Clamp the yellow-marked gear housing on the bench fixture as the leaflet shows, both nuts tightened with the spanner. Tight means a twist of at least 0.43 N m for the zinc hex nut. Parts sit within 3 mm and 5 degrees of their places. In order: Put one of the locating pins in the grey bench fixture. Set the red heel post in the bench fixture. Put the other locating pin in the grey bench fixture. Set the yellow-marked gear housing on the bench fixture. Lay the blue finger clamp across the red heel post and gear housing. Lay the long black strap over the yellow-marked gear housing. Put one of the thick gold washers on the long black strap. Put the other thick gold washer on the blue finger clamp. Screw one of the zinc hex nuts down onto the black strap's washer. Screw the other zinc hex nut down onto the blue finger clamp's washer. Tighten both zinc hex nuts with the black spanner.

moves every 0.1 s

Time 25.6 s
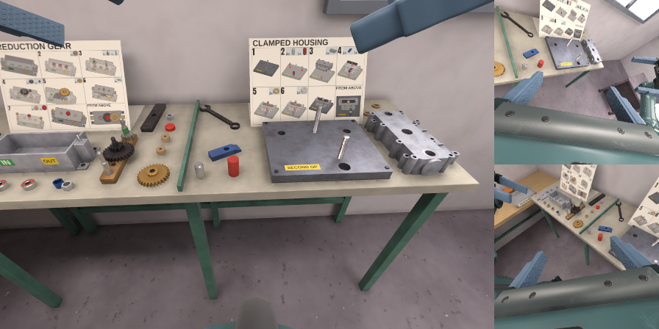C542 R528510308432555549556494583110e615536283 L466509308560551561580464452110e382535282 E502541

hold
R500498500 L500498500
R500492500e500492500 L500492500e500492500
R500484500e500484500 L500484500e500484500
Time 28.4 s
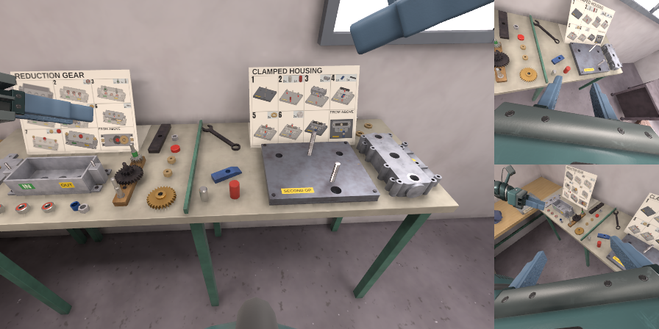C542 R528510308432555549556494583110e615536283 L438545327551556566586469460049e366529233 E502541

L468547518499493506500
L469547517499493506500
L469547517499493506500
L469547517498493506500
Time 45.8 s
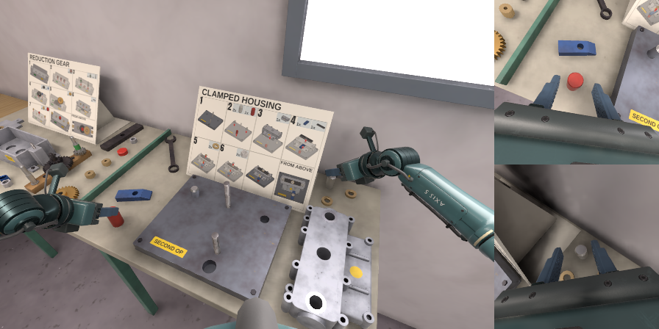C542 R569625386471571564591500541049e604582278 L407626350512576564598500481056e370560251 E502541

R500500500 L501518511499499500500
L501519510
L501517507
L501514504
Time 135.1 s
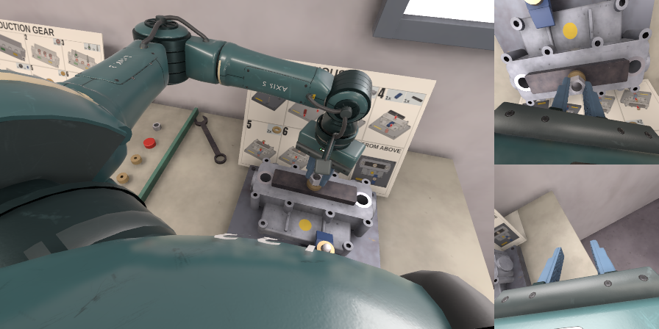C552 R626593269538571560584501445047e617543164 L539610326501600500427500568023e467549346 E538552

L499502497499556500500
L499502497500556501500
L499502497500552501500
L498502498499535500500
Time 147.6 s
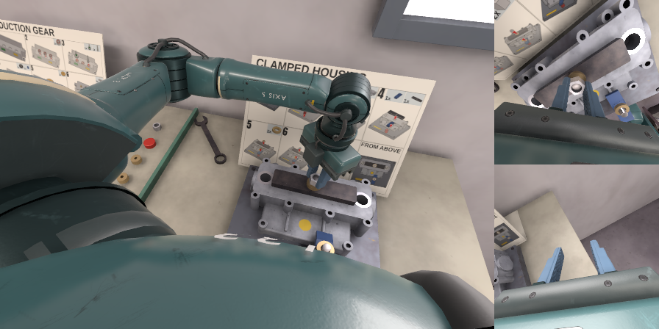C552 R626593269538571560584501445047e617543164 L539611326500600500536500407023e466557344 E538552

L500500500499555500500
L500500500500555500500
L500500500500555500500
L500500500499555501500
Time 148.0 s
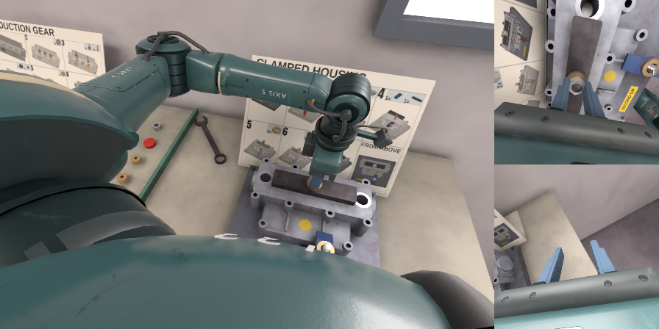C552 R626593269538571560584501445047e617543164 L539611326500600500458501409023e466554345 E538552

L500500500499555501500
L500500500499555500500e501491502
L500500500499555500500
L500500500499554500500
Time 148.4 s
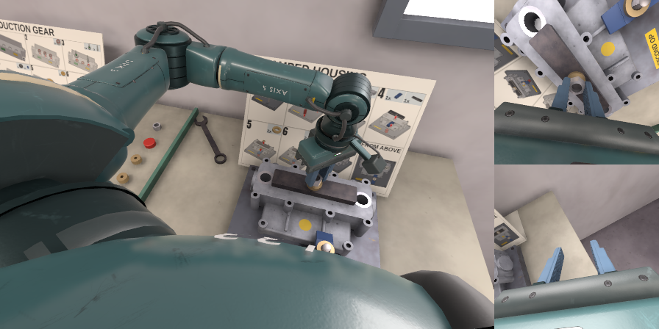C552 R626593269538571560584501445047e617543164 L539611326500600500406500466023e467551346 E538552

L500500500499555500500
L500500500499555501500
L500500500499555501500
L500500500499555500500
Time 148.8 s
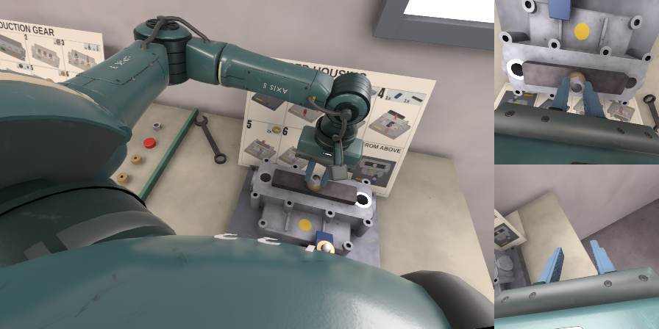C552 R626593269538571560584501445047e617543164 L539611326500600500411500545023e467549346 E538552

L500500500500555500500
L500500500500555500500
L500500500499554500500
L500499500499551500500
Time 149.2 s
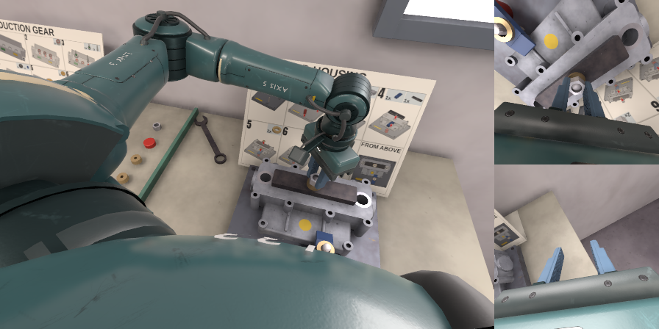C552 R626593269538571560584501445047e617543164 L539611326500600500470500596023e467547346 E538552

L500499500500532500500
L500499500500512500500
hold
hold
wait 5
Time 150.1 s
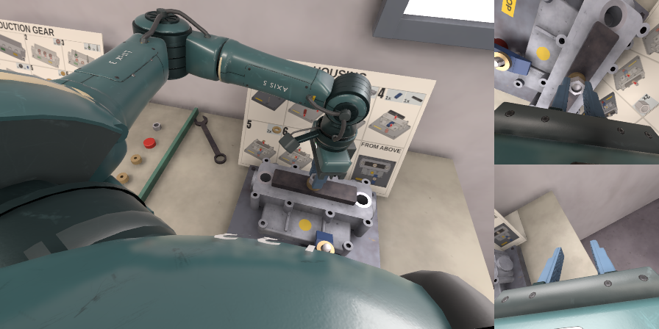C552 R626593269538571560584501445047e617543164 L539611326500600500499500600023e467547346 E538552

L500498500500500500512
hold
L499499500
hold
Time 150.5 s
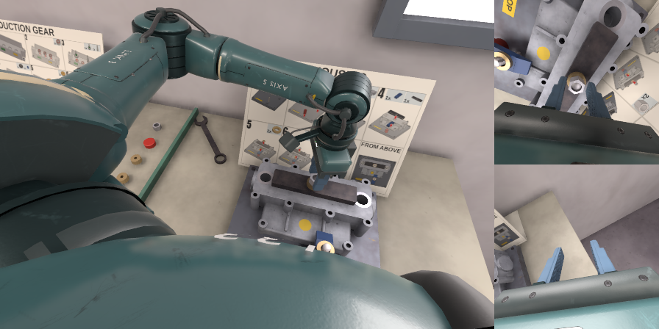C552 R626593269538571560584501445047e617543164 L539610326500600500499500600035e467547346 E538552

L500501500500488501500
L500501500500467500500
L500500500500451500500
L500500500500446500500e499501500
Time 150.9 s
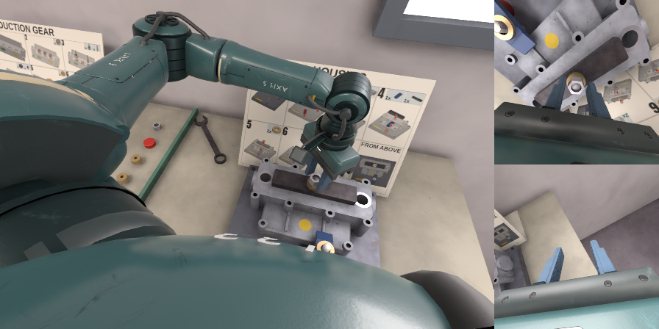C552 R626593269538571560584501445047e617543164 L539610326500600500450500587035e467548346 E538552

L500500500500445500500
L500500500501445500500
L500500500501445500500
L500500500500445500500
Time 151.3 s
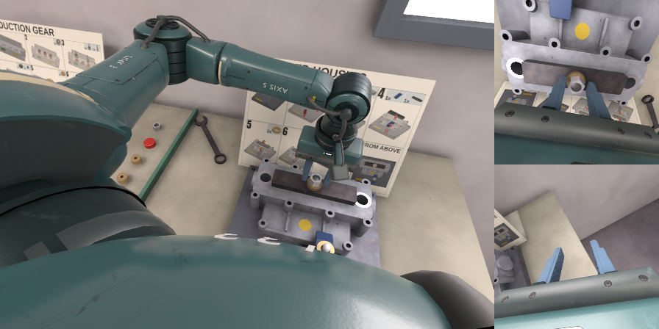C552 R626593269538571560584501445047e617543164 L539610326500600500403500524035e467549346 E538552

L500500500500444500500
L500500500500445500500
L500500500500445500500
L500500500501445500500
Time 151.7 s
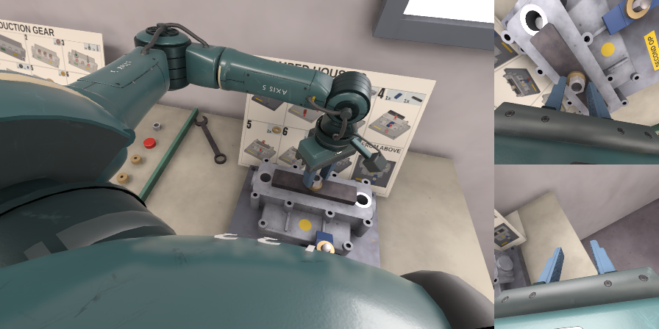C552 R626593269538571560584501445047e617543164 L539610326500600500416500446035e466552345 E538552

L500500500501445500500
L500500500500446500500e500503499
L500500500500446500500
L500500500501444500500
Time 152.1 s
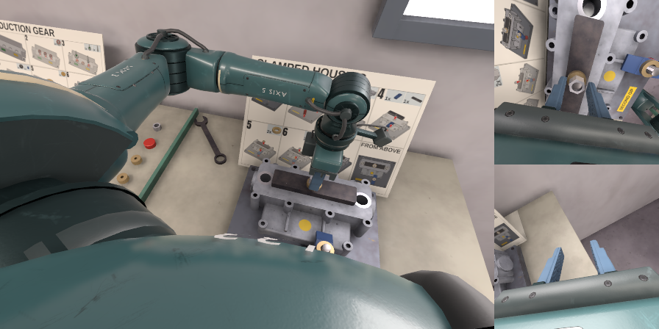C552 R626593269538571560584501445047e617543164 L539611326500600500480500402035e466554345 E538552

L500500500501445500500
L500500500500445500500
L500500500500445500500
L500500500501444500500
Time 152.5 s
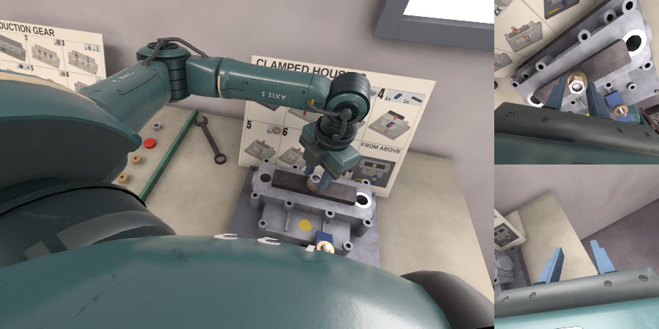C552 R626593269538571560584501445047e617543164 L539611326500600500557500418035e466557344 E538552

L501500500501445500500
L500500499500445500500e500504499
L500500500500445500500
L500500500500446500500
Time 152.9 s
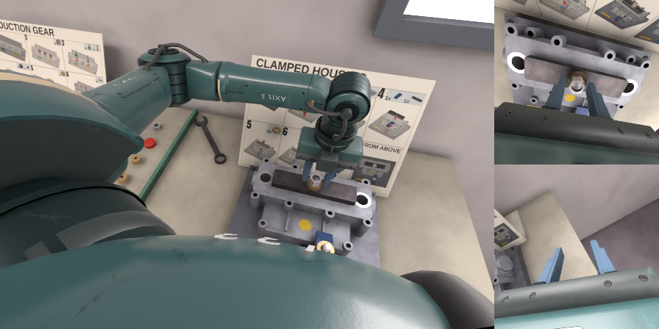C552 R626593269538571560584501445047e617543164 L539610326500600500599500484035e466559344 E538552

L500500500500446500500
L500500500501445500500
L500500500500457500500
L500500500500479500500
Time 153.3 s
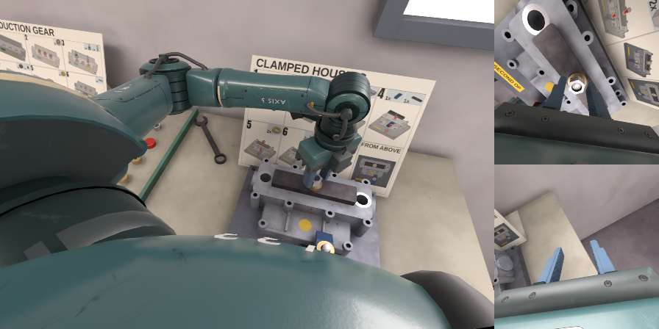C552 R626593269538571560584501445047e617543164 L539610326500600500587500550035e466563342 E538552

L500500500500494500500
hold
hold
L500501500500501501465
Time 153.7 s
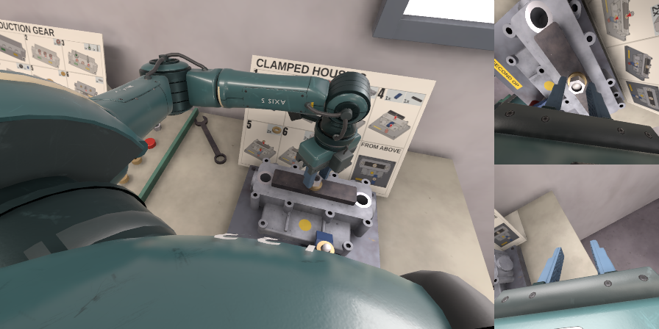C552 R626593269538571560584501445047e617543164 L539611326500600500586500551035e466563342 E538552

L501502500
L501502500
L500501500500504500500
L499500500500522500500
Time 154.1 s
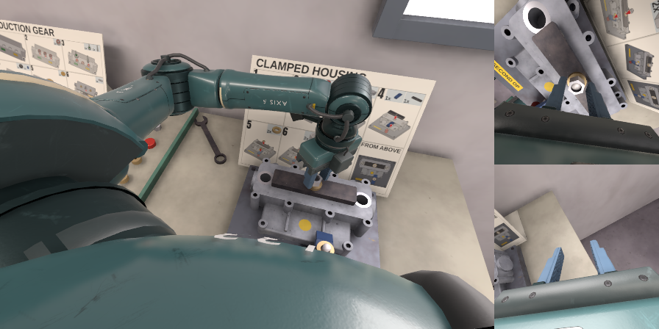C552 R626593269538571560584501445047e617543164 L539611326499600500589501546030e466563342 E538552

L500500500500543500500
L500500500499553500500
L500500500499555500500
L500500500499555500500
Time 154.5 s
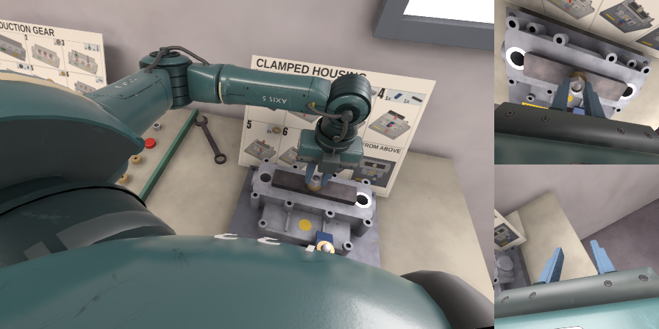C552 R626593269538571560584501445047e617543164 L539611326500600500596501472023e466560343 E538552

L500500500499555500500
L500500500499555500500
L500500500499556500500
L500500500499555500500
